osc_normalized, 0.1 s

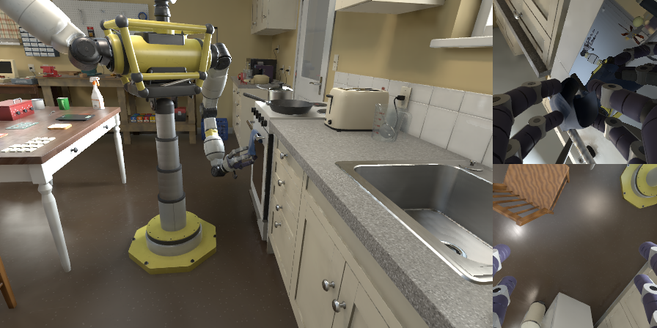R 385 -813 1337, 0 0 -100, 0 100 0, 202, tips 29 -117 235, 29 116 235, -29 116 235, -29 -116 235. L 193 483 634, 76 26 60, -8 95 -31, 40, tips 29 32 234, 29 -34 234, -29 -32 235, -29 33 234. Camera 1513 -587 1246, -73 57 -38, 61 79 3

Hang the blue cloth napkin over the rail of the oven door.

[0.000, 0.000, 0.000, 0.000, 0.000, 0.000, -1.00, 0.000, 0.000, 0.000, 0.000, 0.000, 0.000, 0.000, 0.000, 0.000, 0.000, 0.000, 0.000, 0.000, 0.000, 0.000, 0.000, 0.000, 0.000, 0.67, 0.000, -0.008, 0.000, 0.000, 0.007, 0.000, 0.000, 0.009, 0.000, 0.000, -0.007, 0.000]
